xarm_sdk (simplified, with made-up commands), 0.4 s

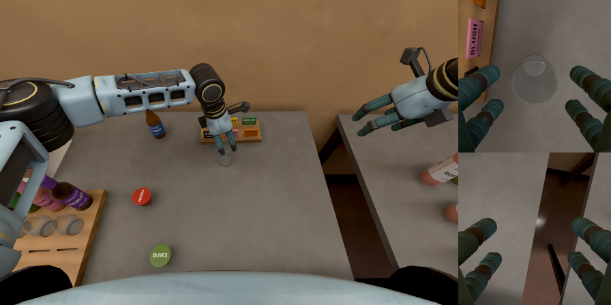R 422 -332 1124, 29 6 -96, 20 -98 -1, 66, tips 19 -41 131, 19 41 131, -19 41 131, -19 -41 131. L 495 13 957, 4 -16 -99, -96 -26 0, 62, tips 18 39 131, 19 -39 131, -19 -39 131, -19 39 131. Base. Head 0 57. Camera 123 -2 1463, 54 0 -84, 0 -100 0
right.set_servo_cartesian([422.1, -331.7, 1123.8, -179.6, -17.0, 11.3])
right.set_gripper_position(501)
right.move_thumb(18.8, -41.1, 130.6)
right.move_index(18.6, 41.0, 131.3)
right.move_middle(-18.6, 41.0, 131.1)
right.move_ring(-18.6, -41.2, 130.9)
left.set_servo_cartesian([494.6, 13.1, 957.2, 179.9, -9.8, -74.7])
left.set_gripper_position(469)
left.move_thumb(18.2, 39.2, 131.5)
left.move_index(18.6, -38.7, 131.0)
left.move_middle(-18.6, -39.0, 131.1)
left.move_ring(-18.6, 39.1, 131.0)
base.move(0.0, 0.0, 0.0)
head.move(0.1, 57.3)

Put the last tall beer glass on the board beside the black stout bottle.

right.set_gripper_position(503)
right.move_thumb(18.8, -41.3, 130.6)
right.move_index(18.6, 41.2, 131.3)
right.move_middle(-18.6, 41.3, 131.1)
right.move_ring(-18.6, -41.5, 130.8)
left.set_servo_cartesian([492.9, 14.3, 930.6, 180.0, -9.8, -74.7])
left.set_gripper_position(366)
left.move_thumb(18.2, 30.9, 131.5)
left.move_index(18.6, -31.0, 131.1)
left.move_middle(-18.6, -31.2, 131.2)
left.move_ring(-18.6, 31.4, 131.0)
base.move(0.0, 0.1, 0.0)
head.move(0.2, 57.2)
